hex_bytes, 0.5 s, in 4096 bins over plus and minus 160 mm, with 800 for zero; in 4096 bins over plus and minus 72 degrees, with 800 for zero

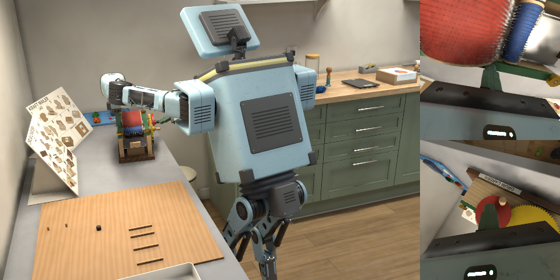R -279 690 2094, -82 52 26, 17 64 -75, 0. L -485 657 1986, 0 100 0, 21 0 -98, 0. Base. Camera 1620, -1 36 93, 100 4 0

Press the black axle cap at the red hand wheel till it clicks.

7D27F3842800800800FFF800800800800800800FF5800800800
